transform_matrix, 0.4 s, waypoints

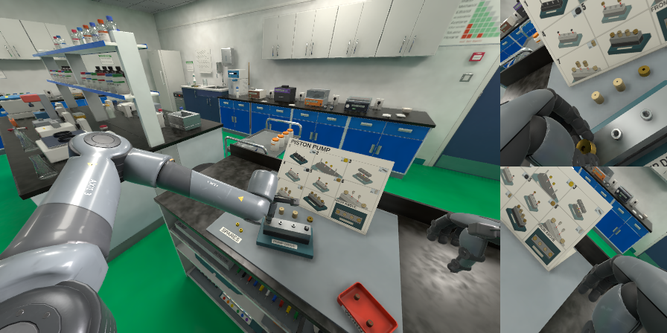R 516 -282 224, 0 0 -100, 100 0 0, 57, tips 17 10 124, 27 83 125, 6 84 125, -16 84 121. L 553 141 109, -10 -3 -99, -98 -18 10, 14, tips 17 -29 123, 25 -59 124, 6 -60 124, -13 -42 57. Base. Camera 134 35 584, 78 34 -52, 40 -92 0
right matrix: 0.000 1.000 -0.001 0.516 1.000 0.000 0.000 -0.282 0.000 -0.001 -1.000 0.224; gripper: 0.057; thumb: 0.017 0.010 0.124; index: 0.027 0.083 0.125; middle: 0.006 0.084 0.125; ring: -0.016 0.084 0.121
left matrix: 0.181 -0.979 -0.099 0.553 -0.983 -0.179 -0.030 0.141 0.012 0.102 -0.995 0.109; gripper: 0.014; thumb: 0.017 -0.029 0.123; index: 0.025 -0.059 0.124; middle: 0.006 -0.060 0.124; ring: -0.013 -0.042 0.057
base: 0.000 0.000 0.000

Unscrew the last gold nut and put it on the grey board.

right matrix: 0.000 1.000 0.000 0.515 1.000 0.000 0.000 -0.282 0.000 0.000 -1.000 0.225; index: 0.027 0.084 0.125; middle: 0.006 0.083 0.125
left matrix: 0.876 -0.481 -0.045 0.551 -0.483 -0.870 -0.102 0.145 0.010 0.111 -0.994 0.108; gripper: 0.000; thumb: 0.018 -0.046 0.118; index: 0.023 -0.049 0.121; middle: 0.006 -0.050 0.120; ring: -0.013 -0.043 0.057
